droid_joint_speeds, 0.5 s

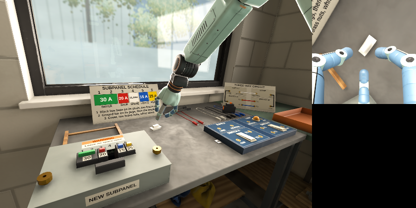R joints 8 14 110 18 19 153, 538 -59 89, 46 1 -89, -88 -6 -46, 43, tips 0 -30 147, 26 15 146, -26 15 147. Torso joints 175. Base. Camera 59 332 330, 76 -57 -30, -59 -81 5

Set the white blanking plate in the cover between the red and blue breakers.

[0.00, 0.02, -0.02, -0.02, 0.00, 0.05, 0.69, 0.000, 0.000, 0.000, 0.000, 0.000, 0.000, 0.000, 0.000, 0.000, 0.000, 0.000, 0.000, 0.000]
